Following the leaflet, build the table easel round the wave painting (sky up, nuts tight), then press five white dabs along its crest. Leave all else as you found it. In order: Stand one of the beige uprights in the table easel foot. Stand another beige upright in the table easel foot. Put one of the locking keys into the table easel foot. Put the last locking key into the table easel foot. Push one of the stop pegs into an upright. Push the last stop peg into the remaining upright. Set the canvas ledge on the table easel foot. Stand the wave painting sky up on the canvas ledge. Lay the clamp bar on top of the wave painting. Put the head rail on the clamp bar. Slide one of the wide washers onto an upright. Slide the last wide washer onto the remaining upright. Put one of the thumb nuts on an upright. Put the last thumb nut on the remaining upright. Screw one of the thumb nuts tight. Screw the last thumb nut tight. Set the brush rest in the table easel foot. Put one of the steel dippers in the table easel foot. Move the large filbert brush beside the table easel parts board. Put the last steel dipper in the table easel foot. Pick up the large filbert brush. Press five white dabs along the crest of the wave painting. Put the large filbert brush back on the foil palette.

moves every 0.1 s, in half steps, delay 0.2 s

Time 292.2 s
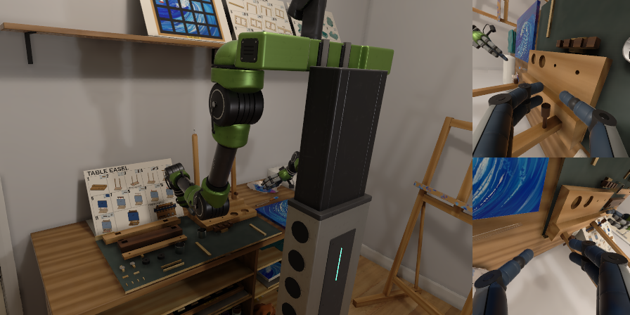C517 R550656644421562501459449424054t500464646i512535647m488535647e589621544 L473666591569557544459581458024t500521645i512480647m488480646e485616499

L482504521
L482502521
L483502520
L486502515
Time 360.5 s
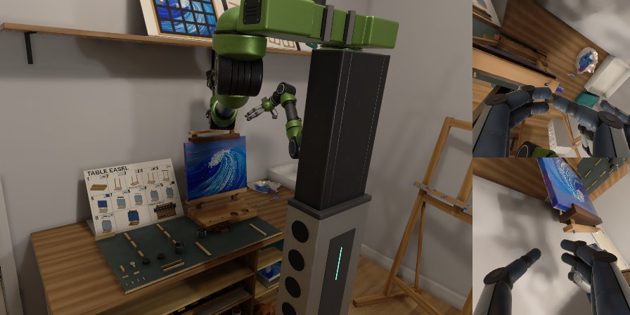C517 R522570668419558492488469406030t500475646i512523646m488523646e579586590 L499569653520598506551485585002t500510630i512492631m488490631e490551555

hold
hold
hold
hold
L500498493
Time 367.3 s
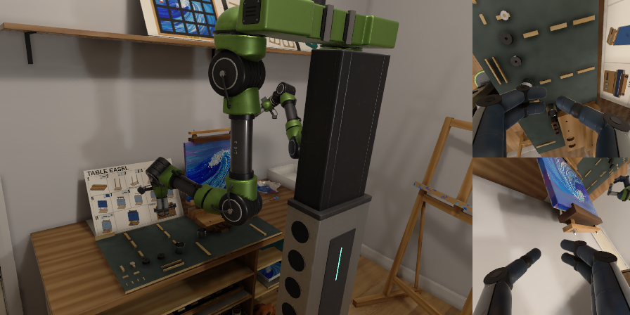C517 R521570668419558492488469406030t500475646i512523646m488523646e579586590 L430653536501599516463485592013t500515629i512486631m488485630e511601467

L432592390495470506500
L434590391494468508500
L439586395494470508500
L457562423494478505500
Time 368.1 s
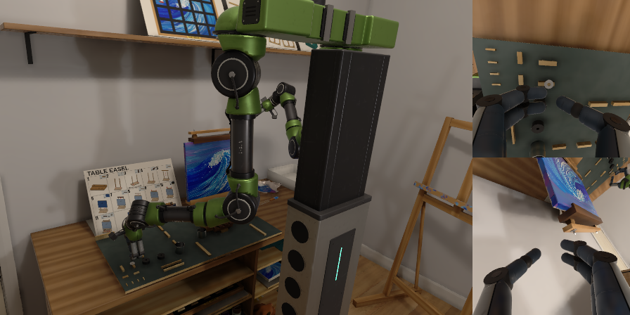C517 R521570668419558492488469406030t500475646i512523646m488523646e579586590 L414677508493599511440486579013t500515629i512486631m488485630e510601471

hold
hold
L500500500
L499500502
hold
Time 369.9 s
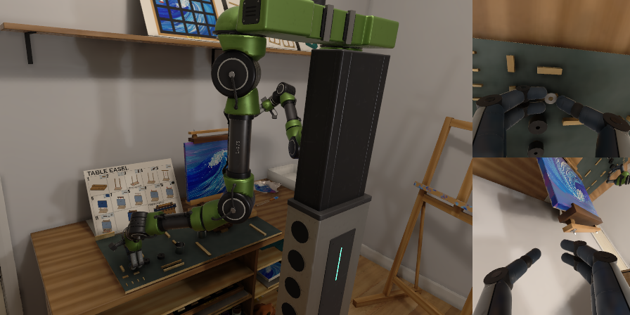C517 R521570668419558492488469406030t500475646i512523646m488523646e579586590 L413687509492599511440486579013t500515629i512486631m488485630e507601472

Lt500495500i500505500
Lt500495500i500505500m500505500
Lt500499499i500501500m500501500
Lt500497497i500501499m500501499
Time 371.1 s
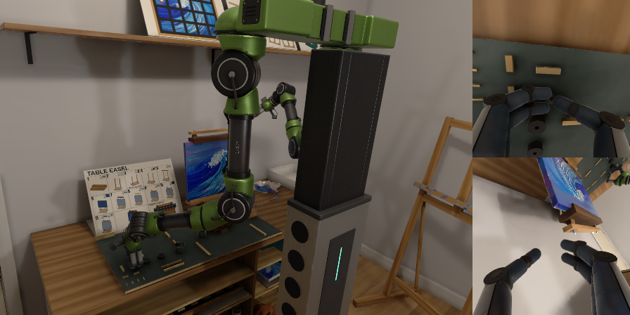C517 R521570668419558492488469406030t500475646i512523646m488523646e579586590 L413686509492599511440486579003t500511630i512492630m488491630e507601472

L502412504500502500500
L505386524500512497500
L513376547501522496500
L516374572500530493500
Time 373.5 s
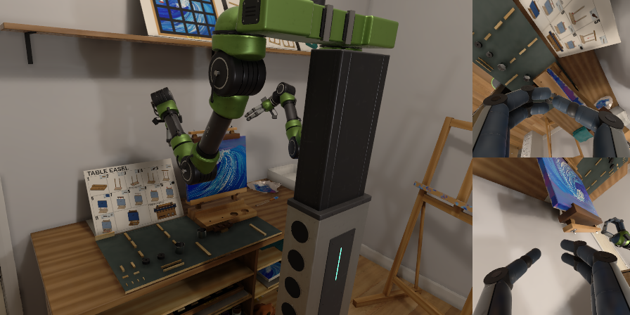C517 R521570668419558492488469406030t500475646i512523646m488523646e579586590 L442587595514598512514486598003t500510629i512491630m488490630e471585517

L560410604500528500500
L549436581500524500500
L535464553500520500500
L518486526500512500500
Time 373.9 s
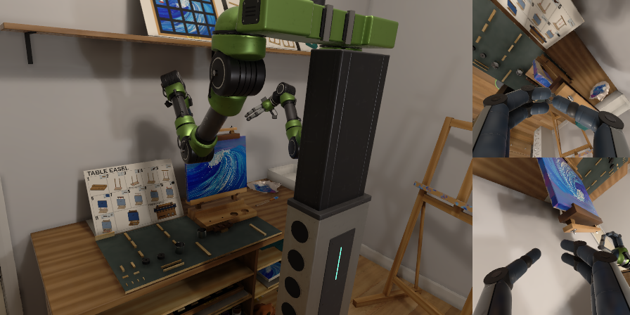C517 R521570668419558492488469406030t500475646i512523646m488523646e579586590 L451572613516598509529487595003t500510629i512491630m488490630e470572533

hold
hold
hold
hold
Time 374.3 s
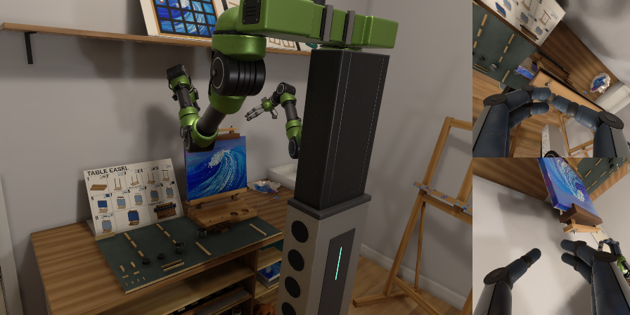C517 R522570668419558492488469406030t500475646i512523646m488523646e579586590 L455569619516598507535487593003t500510629i512491630m488490630e470569536

hold
hold
hold
L499500494
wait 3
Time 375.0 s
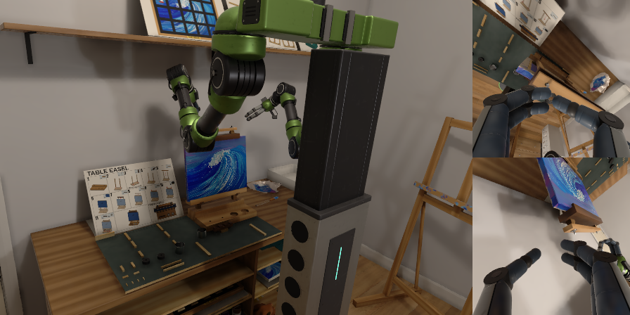C517 R522570668419558492488469406030t500475646i512523646m488523646e579586590 L455569619516598508535487593003t500510629i512491630m488490630e470569536

L501512496500502500500
L502526494
L505538494
L505538494
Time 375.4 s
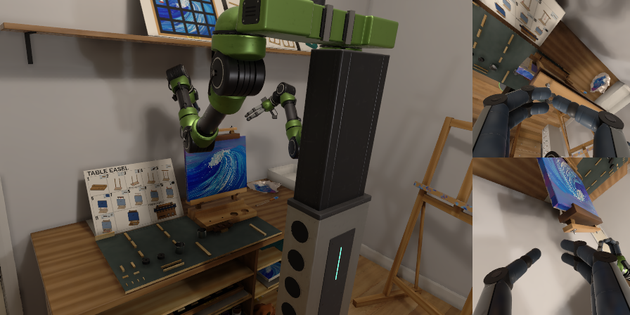C517 R522570668419558492488469406030t500475646i512523646m488523646e579586590 L455572619516598508536487592003t500510629i512491630m488490630e470570536

L504532495
L502524494
L501518496
L502516494
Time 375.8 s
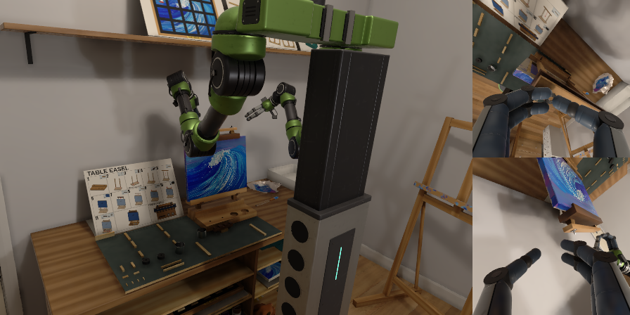C517 R521570668419558492488469406030t500475646i512523646m488523646e579586590 L455577618516598507536487592003t500510629i512491630m488490630e472573533

L501514496
L501512496
L501508496
hold
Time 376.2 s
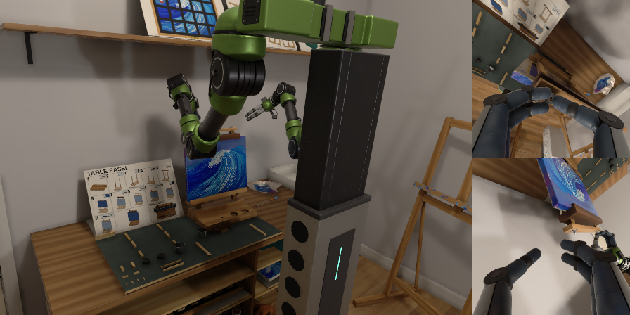C517 R522570668419558492488469406030t500475646i512523646m488523646e579586590 L456580618516598507536487592003t500510629i512491630m488490630e472574532

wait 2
Li500502499
Lt500498498i500501499m500501499
Lt500501500i500499500m500499500
Lt500502500i500497500m500498500
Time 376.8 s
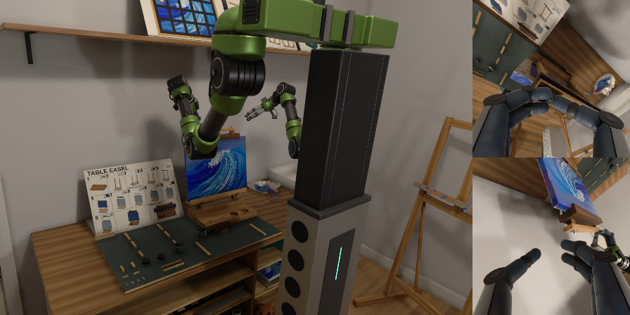C517 R522570668419558492488469406030t500475646i512523646m488523646e579586590 L456580618516598507536487592003t500510629i512491630m488490630e472575532

Lt500503500
Li500497500
Lt500504500i500496500m500497500
hold
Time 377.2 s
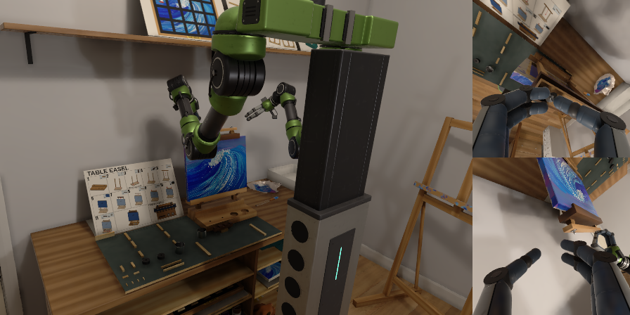C517 R522570668419558492488469406030t500475646i512523646m488523646e579586590 L456580618516598507536487592007t500513629i512489630m488489630e472575532

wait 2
Lt500501500i500499500m500498500
Li500499500
L500494497
L497478498
L496458499
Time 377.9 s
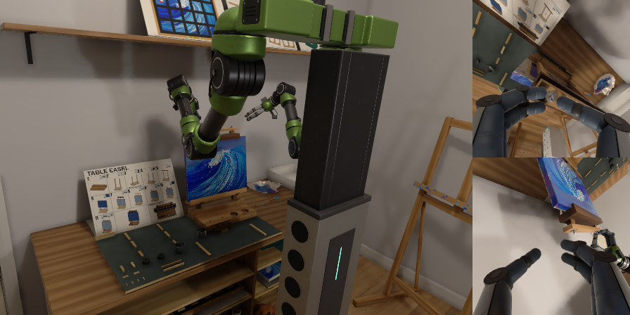C517 R521570668419558492488469406030t500475646i512523646m488523646e579586590 L456580618516598507536487592015t500516629i512485631m488485630e472575532

L490444493
L486442482
L474448458
L465456437
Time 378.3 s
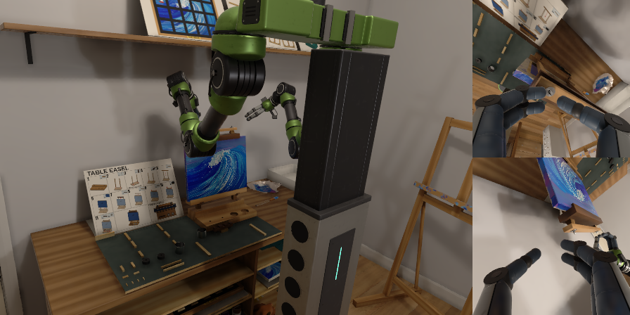C517 R522570668419558492488469406030t500475646i512523646m488523646e579586590 L455574618516598508536487592015t500516629i512485631m488485630e470571534

L470472443
L483486462
hold
hold
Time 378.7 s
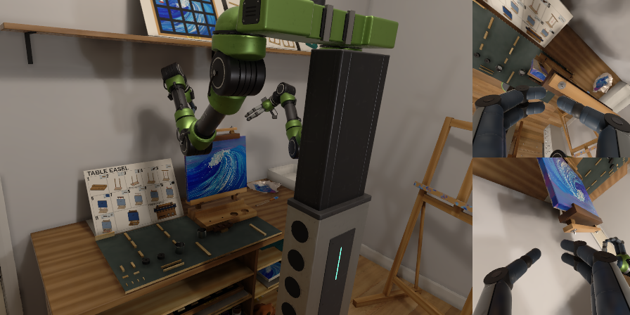C517 R521570668419558492488469406030t500475646i512523646m488523646e579586590 L450567609516598508536487592015t500516629i512485631m488485630e467572532

hold
hold
L500498497
Lt500503503i500498503m500498503
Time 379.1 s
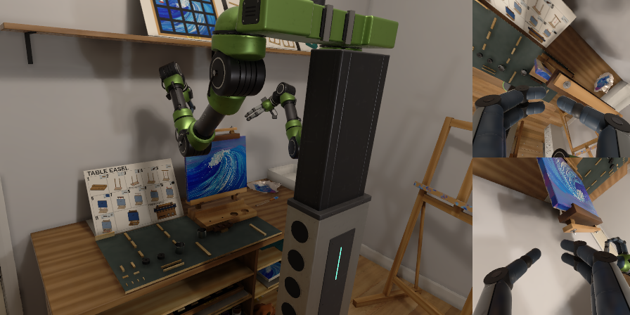C517 R522570668419558492488469406030t500475646i512523646m488523646e579586590 L450567609516598507536487592015t500516629i512485631m488485630e467572532

Lt500515512i500486511m500486511
Lt500536519i500464518m500464518
Lt500549514i500452514m500452514
Lt500543505i500456505m500456505
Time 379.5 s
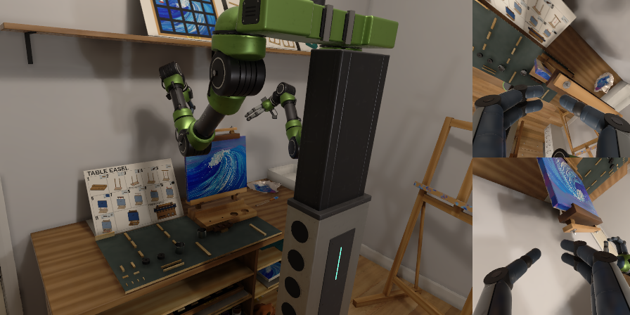C517 R521570668419558492488469406030t500475646i512523646m488523646e579586590 L450567609516598507536487592060t500539645i512463646m488462646e467572532

hold
Lt500511497i500487497m500488497
hold
Lt500502499
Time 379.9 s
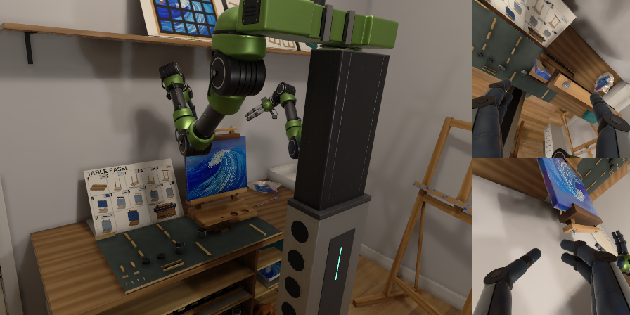C517 R521570668419558492488469406030t500475646i512523646m488523646e579586590 L450567609516598507536487592126t500574646i512427647m488428647e467572532

L488510476t500496500i500505500m500505500
L466528438503500500500t500495500
L447550404504500501500t500488500i500512500m500512500
L441568384503500502500t500496500i500501500m500501500
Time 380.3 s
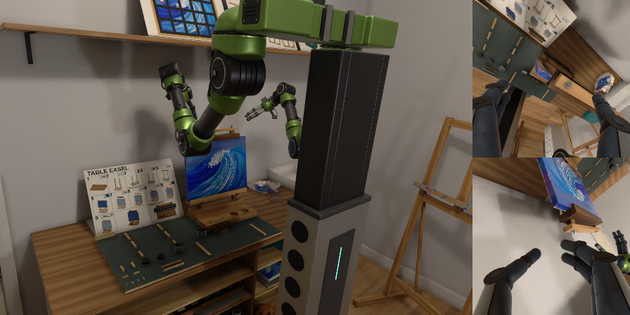C517 R522570668419558492488469406030t500475646i512523646m488523646e579586590 L448569606516598508536487592123t500571646i512431647m488431647e466573530

L450584383502502504500t500495501i500503501m500504501
L462598387499502504500t500496500i500505500m500505500
L475608397499504504500t500489500i500511500m500511500
L483614402496504505500m500510499
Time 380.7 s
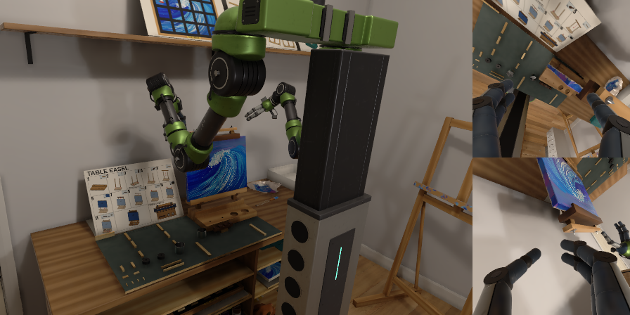C517 R521570667419558492488469406030t500475646i512523646m488523646e579586590 L438584585514599510537486592107t500563646i512438647m488439647e467584514

L490618406496504505500t500490499i500510499m500510499
L493622408495504504500t500490499i500510499m500511499
L498624409496504505500t500489500i500511500m500512500
L499624410495506506500t500488500i500512500m500513500
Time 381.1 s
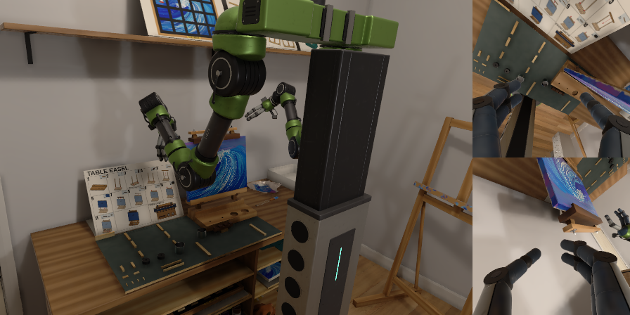C517 R521570668419558492488469406030t500475646i512523646m488523646e579586590 L436604570512599508540488591082t500550645i512451646m488452646e475594499

L499622410495504506500t500488500i500512500m500513500
L501622408495504506500t500488500i500512500m500512500
L501622408496504505500t500488500i500512500m500512500
L503622408495504506500t500489500i500512500m500510500
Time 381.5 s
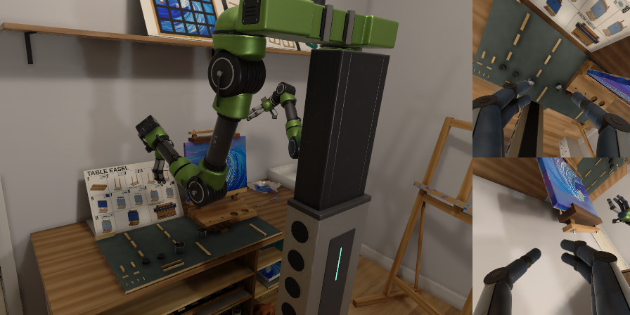C517 R521570668419558492488469406030t500475646i512523646m488523646e579586590 L436622557509599505542491590057t500537646i512463647m488465646e485599486

L503622408495504506500t500497500i500502500m500502500
L505622409495504506500t500494498i500504499m500504499
L505620409497504508500t500499500i500501500m500500501
L506620408497502508500t500496499i500504499m500503499
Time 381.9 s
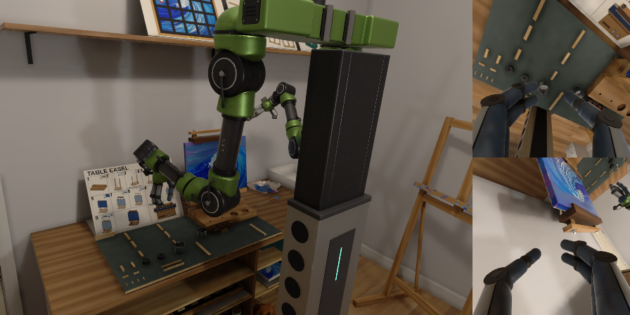C517 R521570668419558492488469406030t500475646i512523646m488523646e579586590 L436646540506600503545495589039t500528645i512471646m488473646e496601477

L507620406496502509500t500499501i500502501m500502501
L507620406496502509500t500498500i500501500m500502500
L508598422t500495499i500503499m500504499
L507560450496502505500t500501500i500502500m500501500
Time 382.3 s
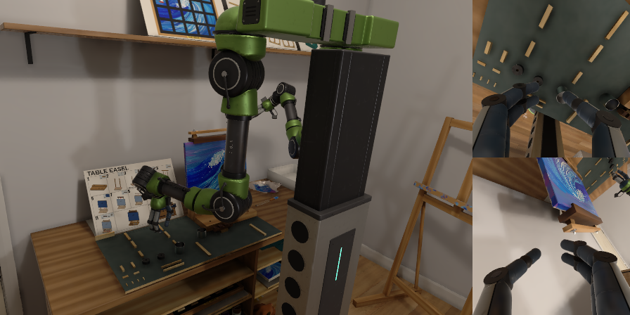C517 R521570668419558492488469406030t500475646i512523646m488523646e579586590 L437663527502600501546498589035t500526645i512473647m488475647e504601471

L504526478
Lt500503501m500499501
L501500498500500500500m500499500
hold
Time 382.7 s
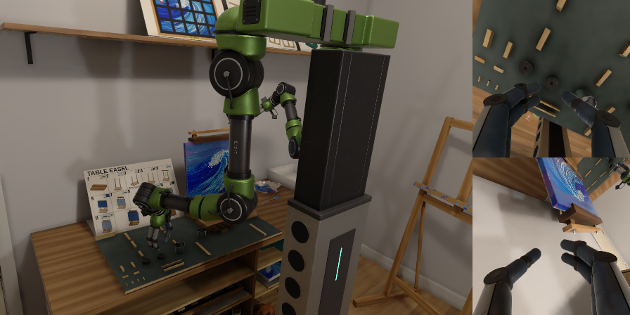C517 R521570668419558492488469406030t500475646i512523646m488523646e579586590 L438671521500600499546501589034t500526645i512475647m488475647e507601470

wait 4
L500500500
hold
hold
hold
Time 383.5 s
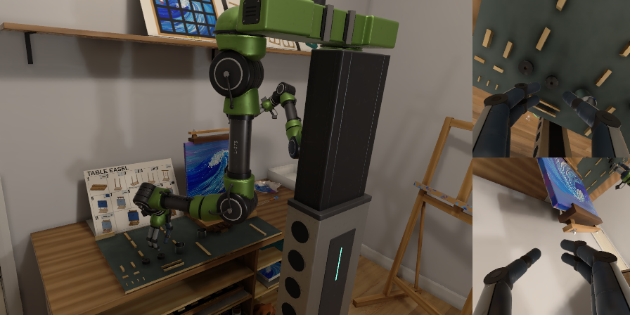C517 R521570668419558492488469406030t500475646i512523646m488523646e579586590 L438671521500600500546500589035t500526646i512475647m488475646e507601470

L500532500
L502564501
L502576501
L501562498
L500536497
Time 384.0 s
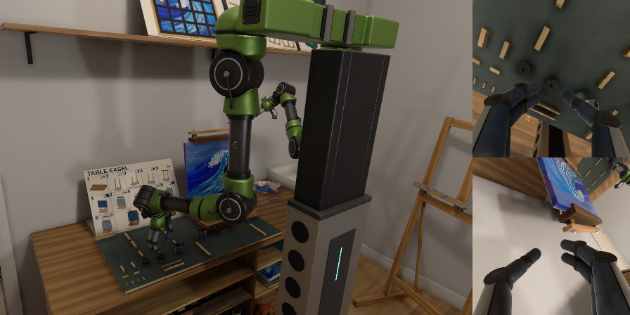C517 R521570668419558492488469406030t500475646i512523646m488523646e579586590 L438677521500600500546500589035t500526646i512475647m488475646e505601471

hold
hold
Lt500496500i500504500m500504500
Lt500495500i500505500
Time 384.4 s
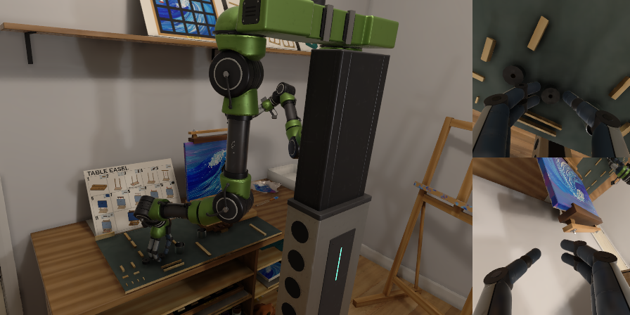C517 R521570668419558492488469406030t500475646i512523646m488523646e579586590 L438684521500600500546500589034t500526646i512475647m488475646e504601472

Lt500495500i500505500m500504500
Lt500495500i500505500m500504500
Lt500496500m500504500
Lt500495498i500504499m500503499
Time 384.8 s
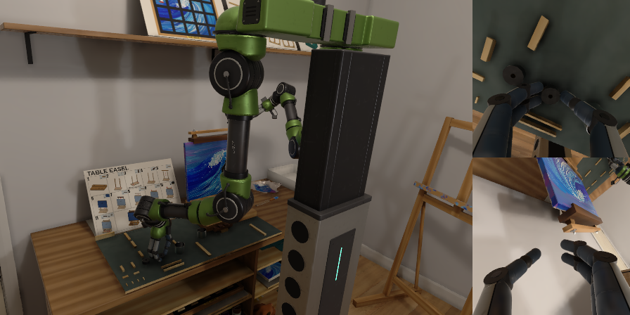C517 R521570668419558492488469406030t500475646i512523646m488523646e579586590 L438684521500600500546500589024t500521646i512480647m488480646e504601471

Lt500486494i500511496m500510497
Lt500478490i500517493m500516494
Lt500481492
Li500517493m500516494
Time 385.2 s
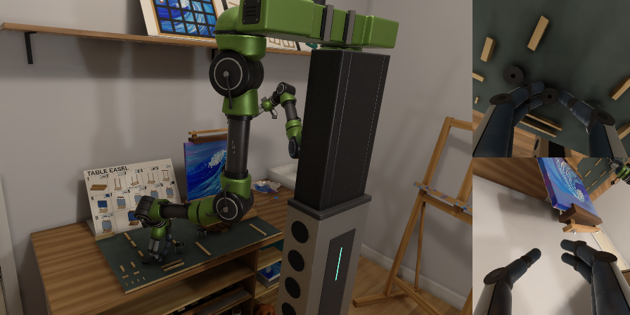C517 R521570668419558492488469406030t500475646i512523646m488523646e579586590 L438684521500600500546500589019t500517644i512481646m488481646e504601471

hold
hold
L500462500t500482492m500516494
L499424504
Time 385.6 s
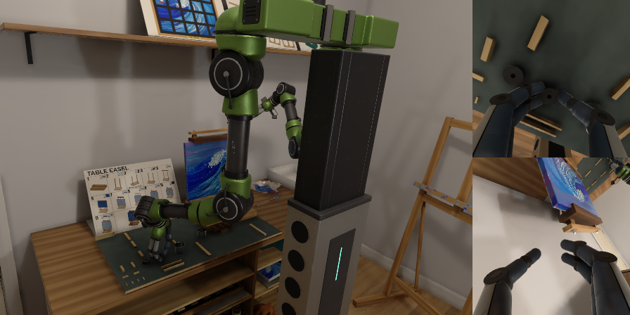C517 R521570668419558492488469406030t500475646i512523646m488523646e579586590 L438684521500600500546500589019t500517644i512482646m488481646e504601471

L497392520500502497500
L495384541498504493500
L489388572497504490500
L483398597498504489500
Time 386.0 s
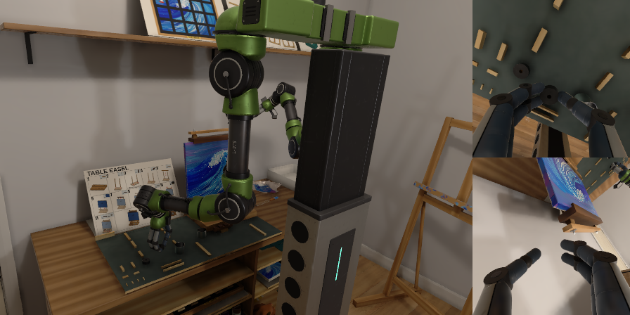C517 R522570668419558492488469406030t500475646i512523646m488523646e579586590 L437667525502600499547500588019t500517644i512482646m488481646e505601471

L483408617498506489500
L484414625500506490500
L486416629500504490500
L489418629502504491500
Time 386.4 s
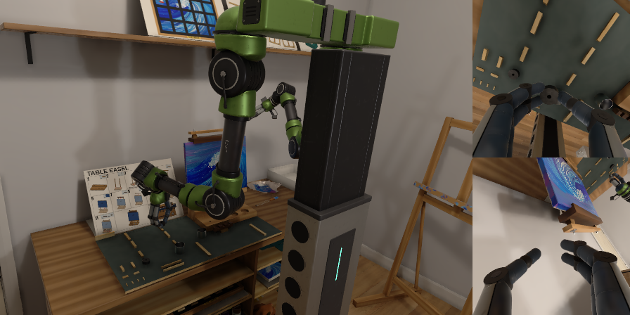C517 R521570668419558492488469406030t500475646i512523646m488523646e579586590 L435653542507600498550499587019t500517644i512482646m488481646e493601479

L491418630500504493500
L491418630500504493500
L491418630
L494418630501502496500
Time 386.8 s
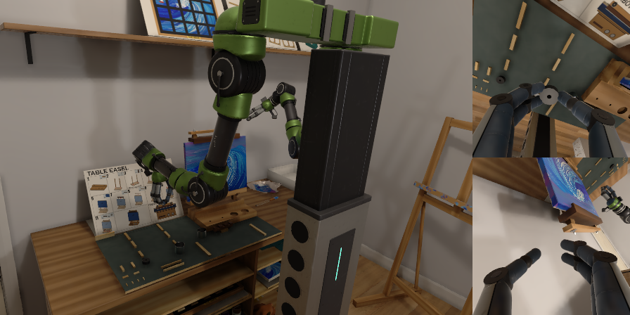C517 R521570668419558492488469406030t500475646i512523646m488523646e579586590 L433638567512599497552497585019t500517644i512482646m488481646e480597492

L496416629501502496500i500518493m500517493
L502416628501502496500
L508414628
L513416627501502498500
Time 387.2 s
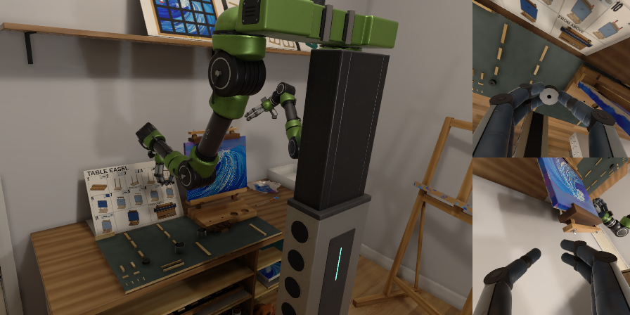C517 R521570668419558492488469406030t500475646i512523646m488523646e579586590 L432626586514599496553496585019t500517644i512482646m488482646e470589509

L519414626501502498500
L526414623
L535412621500502500500
L543410617502504501500
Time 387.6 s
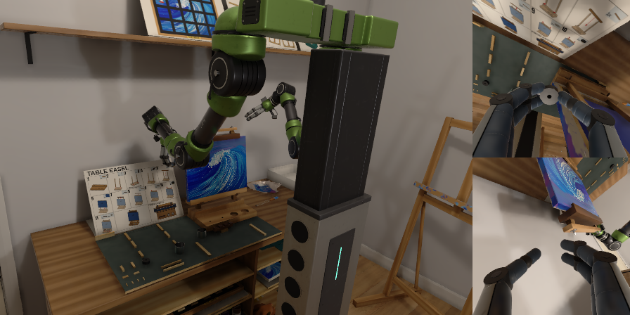C517 R521570668419558492488469406030t500475646i512523646m488523646e579586590 L435613607515599496553495584019t500517644i512482646m488482646e465577525

L555408610500504503500
L566408606
L577410597500502503500
L587412592499500504500
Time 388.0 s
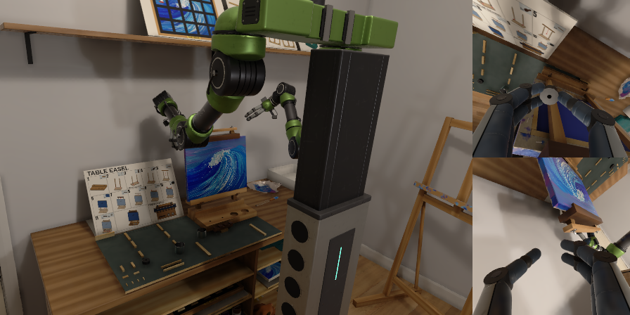C517 R521570668419558492488469406030t500475646i512523646m488523646e579586590 L443598627514599495555496583019t500517644i512482646m488482646e465562540

L596414581
L607416574499500504500
L615422563498500503500
L625426553498500503500
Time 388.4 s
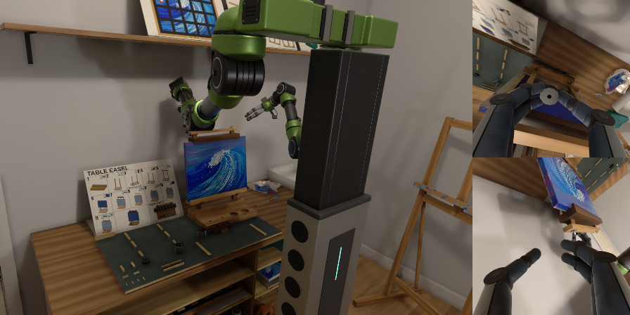C517 R522570668419558492488469406030t500475646i512523646m488523646e579586590 L458584642512599494555498583019t500517644i512482646m488482646e471549552

L631432542498500503500
L637436534498500503500
L638438525495498504500
L631444518495496504500
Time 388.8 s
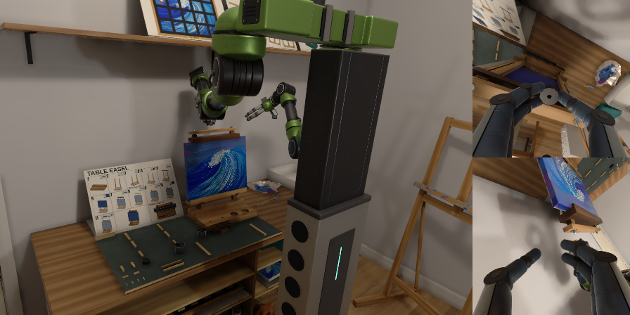C517 R522570668419558492488469406030t500475646i512523646m488523646e579586590 L479572651510599492555501583019t500517644i512482646m488482646e482541559

L600474507496496502500
L560510497
L525524493497498500500
hold
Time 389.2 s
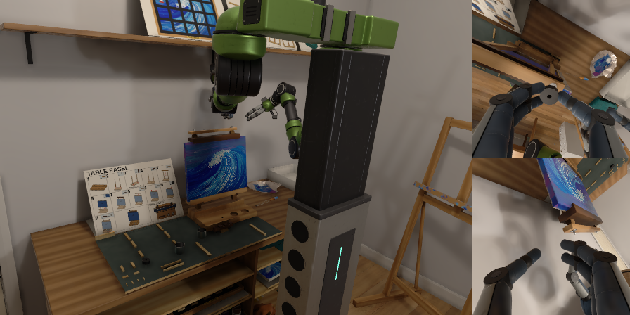C517 R522570668419558492488469406030t500475646i512523646m488523646e579586590 L498567653509599489554505584019t500517644i512482646m488482646e492537562

hold
hold
L502498494
hold
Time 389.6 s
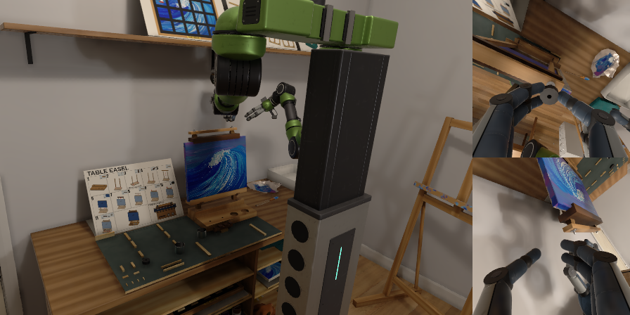C517 R521570668419558492488469406030t500475646i512523646m488523646e579586590 L498570653509599488553505584019t500517644i512482646m488482646e493538562

hold
hold
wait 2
L498498493t500482493i500519492m500518493
hold
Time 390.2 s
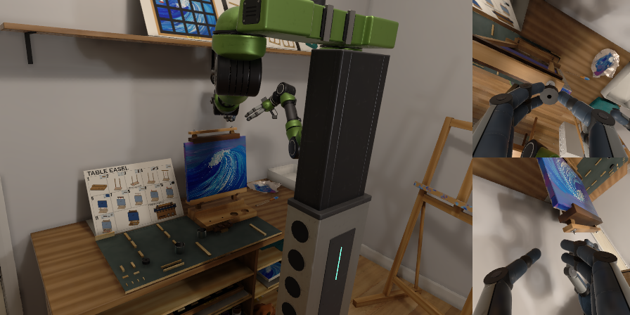C517 R521570668419558492488469406030t500475646i512523646m488523646e579586590 L499570653509599488553505584019t500517644i512482646m488482646e493538561

hold
hold
L499498494
L499502494t500482493i500517493m500516493
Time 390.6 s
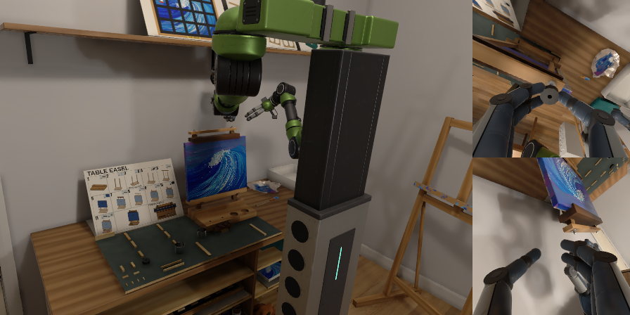C517 R522570668419558492488469406030t500475646i512523646m488523646e579586590 L498569653509599488553505584019t500518644i512482646m488482646e493538561

L501506496
L501510496
L501510496502500501500
L502512494
L502510494
